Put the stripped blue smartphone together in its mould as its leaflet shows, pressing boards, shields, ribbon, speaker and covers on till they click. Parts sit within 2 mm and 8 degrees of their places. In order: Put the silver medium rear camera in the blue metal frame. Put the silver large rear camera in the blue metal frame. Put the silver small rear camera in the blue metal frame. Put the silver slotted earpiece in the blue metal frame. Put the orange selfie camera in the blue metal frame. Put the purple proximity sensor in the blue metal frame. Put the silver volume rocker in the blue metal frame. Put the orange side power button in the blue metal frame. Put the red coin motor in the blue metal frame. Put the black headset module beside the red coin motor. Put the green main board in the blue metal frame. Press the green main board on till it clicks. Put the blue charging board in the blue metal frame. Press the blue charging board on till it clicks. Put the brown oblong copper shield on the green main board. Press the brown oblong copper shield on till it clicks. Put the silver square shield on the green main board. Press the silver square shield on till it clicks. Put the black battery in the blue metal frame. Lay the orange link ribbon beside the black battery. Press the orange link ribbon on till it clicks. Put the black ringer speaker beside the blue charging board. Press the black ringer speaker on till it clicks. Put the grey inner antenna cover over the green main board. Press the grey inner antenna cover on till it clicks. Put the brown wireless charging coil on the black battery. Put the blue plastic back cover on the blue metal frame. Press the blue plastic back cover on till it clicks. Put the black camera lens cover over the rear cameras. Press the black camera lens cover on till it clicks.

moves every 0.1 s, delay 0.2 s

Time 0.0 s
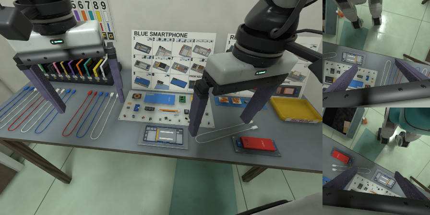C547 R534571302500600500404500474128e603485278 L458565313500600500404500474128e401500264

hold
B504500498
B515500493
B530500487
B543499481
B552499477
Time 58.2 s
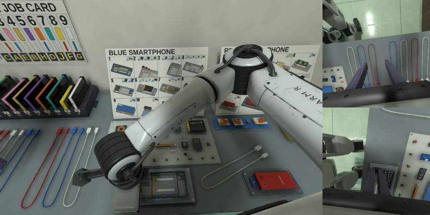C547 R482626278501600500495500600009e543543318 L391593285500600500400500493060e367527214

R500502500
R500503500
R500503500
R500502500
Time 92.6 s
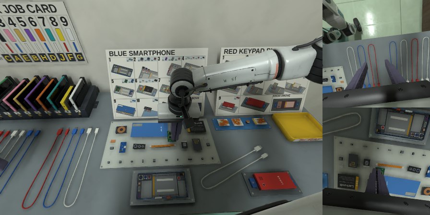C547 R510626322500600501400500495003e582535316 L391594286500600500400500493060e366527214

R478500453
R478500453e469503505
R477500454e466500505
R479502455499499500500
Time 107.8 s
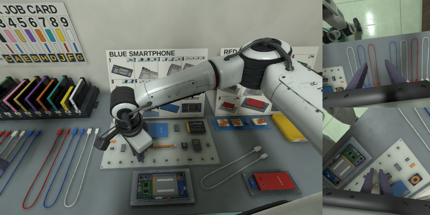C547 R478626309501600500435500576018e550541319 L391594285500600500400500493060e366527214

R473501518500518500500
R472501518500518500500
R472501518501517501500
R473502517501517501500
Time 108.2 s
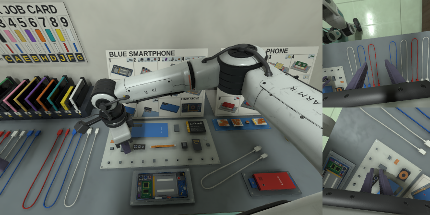C547 R465626317501600500458501591018e538543316 L391594285500600500400500493060e366527214

R475503517501518501500
R479503514501518500500
R485504510501516500500
R492507506501509501500
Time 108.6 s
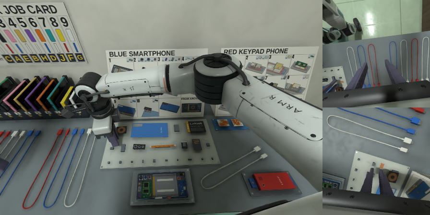C547 R453627325501600499487501599018e523546310 L391594285500600500400500493060e367527214

R498508503501503501500
R500505501
hold
hold
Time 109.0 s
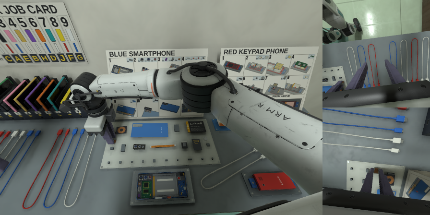C547 R450630327501600500499500600018e521547308 L391594285500600500400500493060e366527214

hold
R500502500
R500504500
R500505500
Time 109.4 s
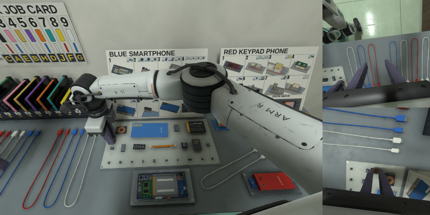C547 R450630327500600500499500600018e521547309 L391594285500600500400500493060e367527214

R500505500
R500505500
R500504500
R500502500
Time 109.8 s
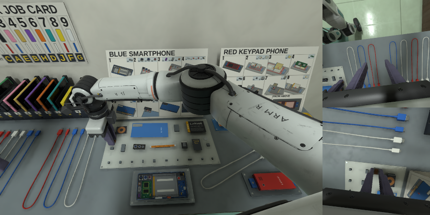C547 R450632327500600500499500600018e520549308 L391594285500600500400500493060e367527214

R500501500500500500497
hold
hold
R500501500500501500497
hold
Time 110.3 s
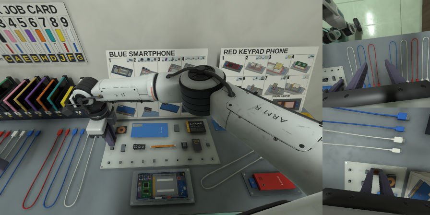C546 R450633327500600500499500600015e520549308 L391594286500600500400500493060e366527214

R500501501500500500497
hold
hold
hold
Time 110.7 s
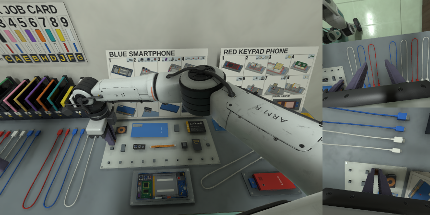C546 R450633327500600500499500600012e520549308 L391594286500600500400500493060e367527214

hold
R500495500
R502488498
R508486490
R516489479500499500500
R525491470
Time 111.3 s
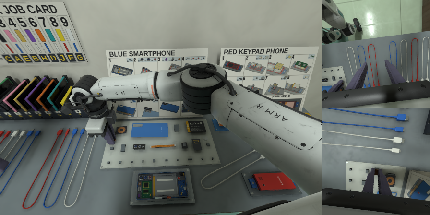C547 R450629326500600500499500600012e523546310 L391594285500600500400500493060e367527214

R532494462500499499500
R534497458
R534498457499499500500
R534499457
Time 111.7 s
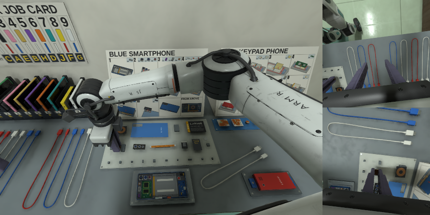C547 R460626314500600501498499600012e533543315 L391594285500600500400500493060e367527214

R535500458499499499500
R534502458e515496503
R532503460499499499500e512498502
R526505468e508502501
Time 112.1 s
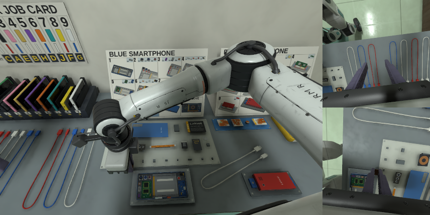C547 R477626294500600501496499600012e546540318 L391594285500600500400500493060e366526214

R519506477499499499500e503503500
R510506488
R503506496
R500504499
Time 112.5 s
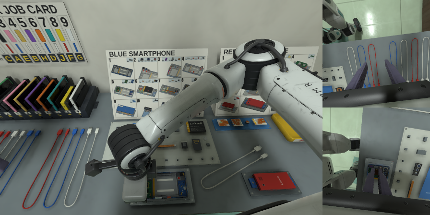C547 R487628282500600501495499600012e549541319 L391594285500600500400500493060e367527214

hold
hold
R500502500
R500504500
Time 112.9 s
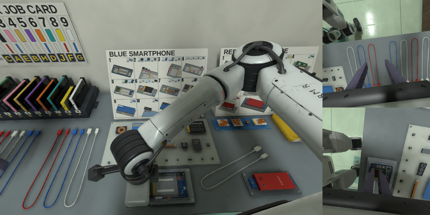C547 R487629281501600500495500600012e549542319 L391594285500600500400500493060e367527214

hold
R500501500500500500504
R500500500
hold
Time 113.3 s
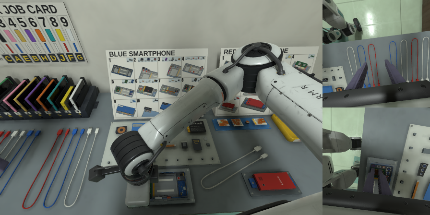C547 R487630281501600500495500600012e548542319 L391594285500600500400500493060e367527214

hold
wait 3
R500498500
R500497500
hold
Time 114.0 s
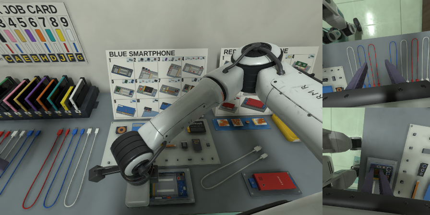C547 R487630281501600500495500600016e548542319 L391594285500600500400500493060e367527214

R500499500500500500484
R501500501
R501500501
hold
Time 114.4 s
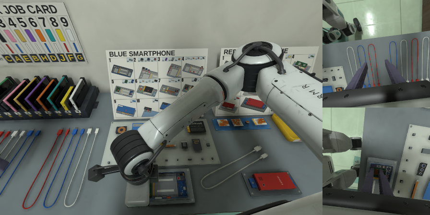C547 R487629281501600500495500600016e549542319 L391594285500600500400500493060e367527214

hold
R500501500
R500503500
R500505500
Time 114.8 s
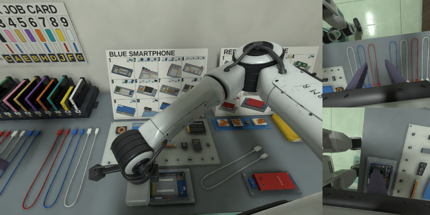C547 R487629282501600500495500600000e549542319 L391594285500600500400500493060e367527214

R500507500
R500510500
R500512500
hold
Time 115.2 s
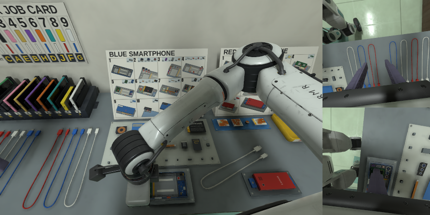C546 R487630282500600501495499600000e549542319 L391594286500600500400500493060e366527215

hold
R500509500
R500506500
R500504500
R500502500
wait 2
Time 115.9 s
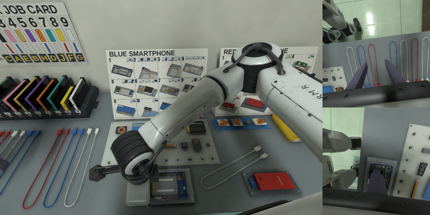C547 R487630282501600501495499600000e549542319 L391594285500600500400500493060e367527214

R500497500
R501492500500499500500
R506491505500492500500
R512494510500485500522
R518497516500482500500
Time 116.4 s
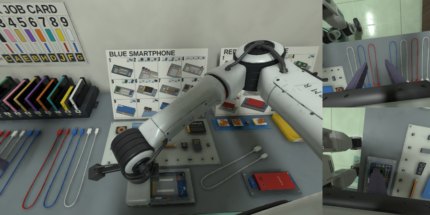C547 R488628282501600501493499600000e549541319 L391594285500600500400500493060e367527214

R522498519500482500500
R524498520500482500500
R525499520500482500500
R525499521500481500500
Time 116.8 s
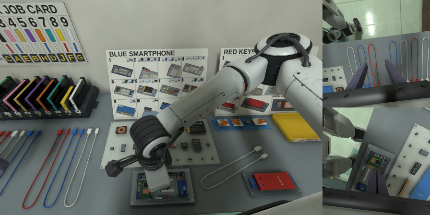C547 R497626290500600501464499593022e563537319 L391594285500600500400500493060e367527214

R524499521500481500500
R524500520500482499500
R524500520500482499500e526493493
R524500520500482500500e527491492
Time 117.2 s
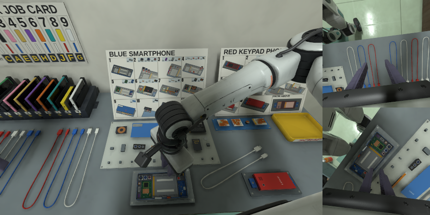C547 R507626298500600501442499581022e574536318 L391594285500600500400500493060e367527214

R525500520500481500500e528494491 Le500499500
R525500521500481500500
R524501520500482499500
R523500521500482499500
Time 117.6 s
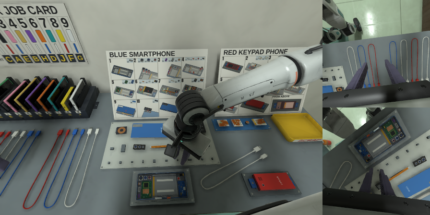C546 R519626308499600500419499559022e589532313 L391595285500600500400500493060e366527214

R524501520500481499500
R525501520500481500500
R525501520501482500500
R524501521501482500500
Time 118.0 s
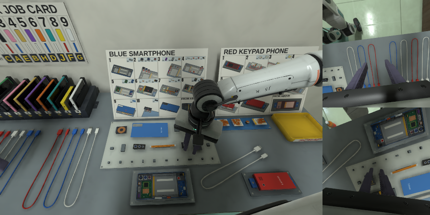C547 R528626316500600500407500538022e597532310 L391594285500600500400500493060e366527214

R524501521500481500500
R524502520500481499500
R522502518500482499500
R518503515500482500500e507498494
